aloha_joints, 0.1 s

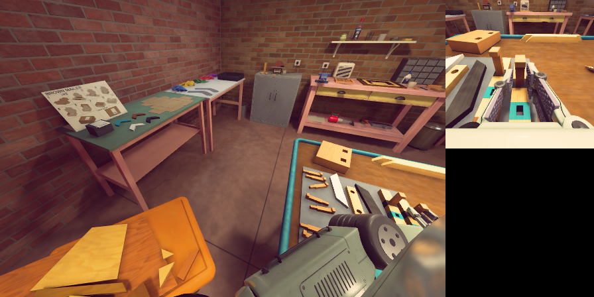R joints 87 93 122 52 -35 -75 70, 156 -822 64, 58 -77 -26, -80 -61 0, 25. Torso joints 612. Base. Head -29 36. Camera 233 -42 577, 71 -39 -58, -48 -88 0
[1.514, 1.630, 2.136, 0.899, -0.602, -1.308, 1.223, 0.21, 0.612, 0.000, 0.000, 0.000, -0.498, 0.622]

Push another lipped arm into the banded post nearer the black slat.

[1.475, 1.680, 2.092, 1.055, -0.627, -1.396, 1.185, 0.21, 0.612, 0.000, 0.000, 0.000, -0.496, 0.622]
